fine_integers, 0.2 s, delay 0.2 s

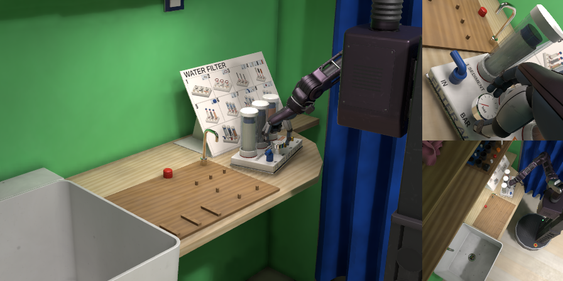R 433 -222 75, -1 -1 -100, 85 52 -1, 44, tips 13 11 105, 20 67 105, 6 68 106, -8 33 53, -18 34 47. Base. Camera -405 1247 733, 56 -75 -36, -80 -60 0
43324,-22175,7535,-15308,-27373,172,4413,1314,1075,10464,2000,6705,10530,560,6789,10564,-807,3316,5343,-1821,3373,4701,0,0,0

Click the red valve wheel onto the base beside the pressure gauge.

43316,-22207,11215,-15308,-27371,177,4408,1314,1098,10465,2002,6680,10535,556,6835,10538,-807,3416,5543,-1821,3273,5001,-4,5,4
